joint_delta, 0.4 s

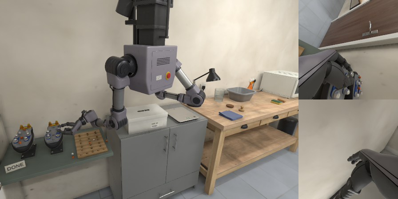R joints -46 18 139 42 64 -153, 237 -423 529, 2 -73 68, 82 40 41, 96, tips 15 -12 123, 26 105 124, 5 106 125, -16 106 122, -40 102 103. L joints 5 -6 67 -80 -82 -127, 439 400 221, 56 82 9, 60 -48 64, 5, tips 15 -32 124, 22 -60 126, 5 -44 67, -12 -42 59, -27 -39 54. Torso joints 621. Base. Camera -645 795 813, 60 -73 -34, -77 -64 3

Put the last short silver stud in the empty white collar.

R499500500500501500500 L541509461548437232495t501493498i500507498r500500500l500500500 B500500500
